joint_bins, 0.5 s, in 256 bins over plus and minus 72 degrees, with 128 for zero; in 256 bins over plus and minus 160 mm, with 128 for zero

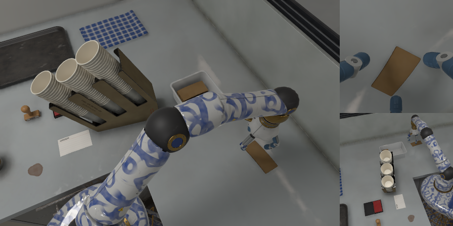R joints 22 49 -31 65 24 72 -14, 520 -354 87, 0 1 -100, 80 -59 -1, 77, tips 0 -46 146, 40 23 146, -41 23 147. Torso joints 562. Base. Camera 114 -208 831, 48 20 -86, 35 -94 -3

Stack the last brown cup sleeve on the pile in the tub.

130 131 128 126 129 127 128 141 128 127 128 129 128 128 127 128 128 128 128 128 128
